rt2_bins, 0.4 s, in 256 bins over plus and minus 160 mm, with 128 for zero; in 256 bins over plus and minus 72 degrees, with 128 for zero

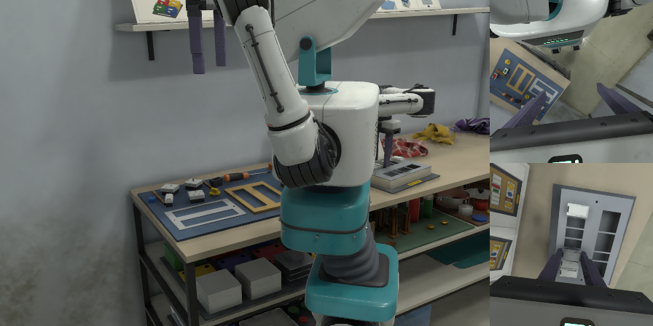R -63 -736 64, 0 0 -100, -79 61 0, 46. L 303 38 518, 0 0 -100, 0 100 0, 128. Base. Camera -102 1061 634, 29 -90 -31, -95 -30 -4

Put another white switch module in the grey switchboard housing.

0 128 128 121 128 128 128 183 128 128 128 128 128 128 0 128 128 128
